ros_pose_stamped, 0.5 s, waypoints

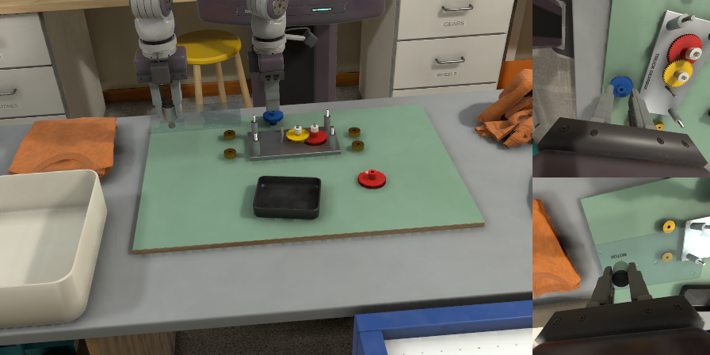R 419 -244 882, 0 1 -100, -11 99 1, 27. L 306 -43 831, 0 0 -100, 99 11 0, 28. Base. Camera 1485 22 1493, -80 -6 -59, -4 100 -5
right_pose: {position: {x: 0.4193, y: -0.2438, z: 0.8816}, orientation: {x: 0.054, y: -0.999, z: -0.003, w: 0.001}}
right_gripper: {position: 0.0266}
left_pose: {position: {x: 0.3064, y: -0.0425, z: 0.8307}, orientation: {x: -0.666, y: -0.746, z: -0.001, w: 0.000}}
left_gripper: {position: 0.0281}
base: {forward: 0.0000, left: 0.0000, turn_left: 0.000}

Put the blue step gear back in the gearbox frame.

right_pose: {position: {x: 0.4194, y: -0.2440, z: 0.8820}, orientation: {x: 0.054, y: -0.999, z: -0.003, w: 0.001}}
right_gripper: {position: 0.0183}
left_pose: {position: {x: 0.3064, y: -0.0422, z: 0.8081}, orientation: {x: -0.666, y: -0.746, z: 0.000, w: -0.001}}
base: {forward: -0.0001, left: 0.0001, turn_left: 0.000}
